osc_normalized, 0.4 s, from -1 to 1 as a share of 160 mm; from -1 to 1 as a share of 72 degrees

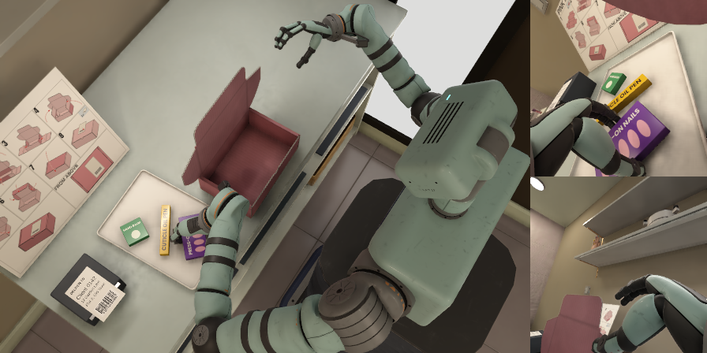R 476 -219 1088, 11 92 -38, 68 21 70, 60, tips 13 3 105, 18 76 106, 4 76 105. L 458 215 838, 0 0 -100, -68 -73 0, 58, tips 13 -3 105, 18 -75 105, 3 -73 105. Base. Camera 101 462 2162, 21 -33 -92, -82 -57 2

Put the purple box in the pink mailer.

[0.000, 0.000, 0.000, 0.000, 0.000, 0.000, -0.48, 0.000, 0.000, 0.000, 0.000, 0.000, 0.000, 0.000, 0.000, 0.000, 0.000, 0.000, 0.000, 0.000, 0.000, 0.000, -0.02, -0.002, 0.006, 0.000, 0.003, 0.018, 0.000, 0.000, 0.000, 0.001, 0.000, 0.000, 0.000]
